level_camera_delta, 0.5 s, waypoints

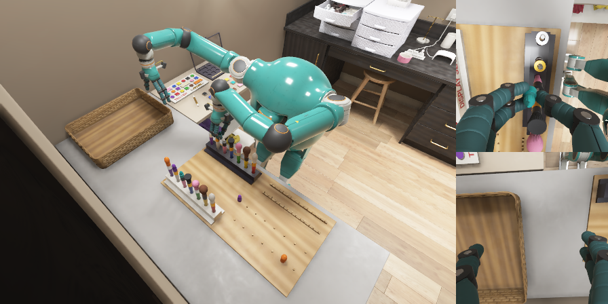R -348 690 942, 0 100 0, 74 0 -67, 126, tips 0 -75 146, 12 74 147, -12 74 147. L -51 780 763, -4 100 -3, 67 4 74, 6, tips 0 12 144, 12 -12 146, -12 -11 146. Base. Camera 955, -2 76 64, 100 2 0

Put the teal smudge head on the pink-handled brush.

R500500500500500500500i500500500m500500500 L515512500500500499494t500478488i500519491m500516492
